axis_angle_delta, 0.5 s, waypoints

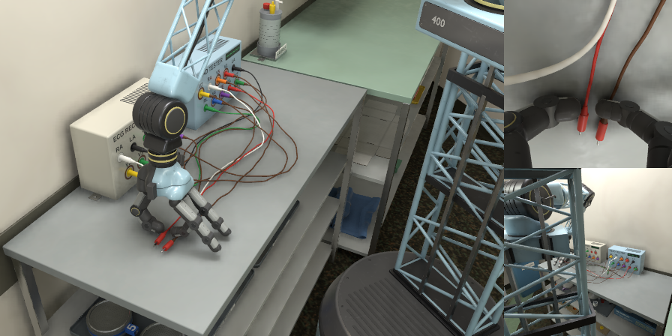R 769 -146 4, 5 13 -99, -70 72 5, 15, tips 0 -20 157, 30 125 157, 0 19 160, -30 124 157. Base. Camera 1048 683 790, -42 -71 -57, -87 48 4

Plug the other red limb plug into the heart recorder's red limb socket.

position: -0.1 0.0 -0.2; rotation: 0.16 0.99 0.05 0.1; gripper: 4.7; thumb: 0.0 -1.9 0.2; index: 0.0 -0.1 0.0; middle: 0.0 1.7 0.0; ring: 0.0 0.0 0.0
